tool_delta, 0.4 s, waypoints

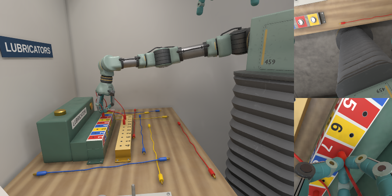R -235 260 840, -18 98 -1, -98 -18 -6, 3, tips 0 -7 145, 10 7 146, -7 6 146. L 199 -135 488, 0 100 0, -41 0 91, 142, tips 0 82 147, 71 -41 147, -71 -41 147. Base. Camera 384, -1 23 97, 100 3 0

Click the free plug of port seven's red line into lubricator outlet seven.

R500498510501499500497t500504498i493494497m506495497 L503501501500500500500 B500500500
